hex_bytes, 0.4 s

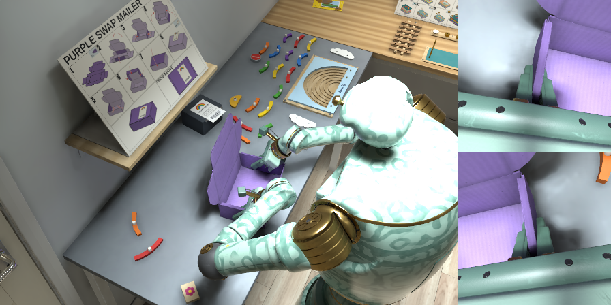R 83 1238 1064, -58 79 19, 31 0 95, 8. L 17 1238 848, -59 79 19, 31 1 95, 8. Base. Camera 1272, -1 74 67, 100 1 0

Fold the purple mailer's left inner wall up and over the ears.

7F57F180F7FF808801FFF7F480D8067F97F2802FFF800800800
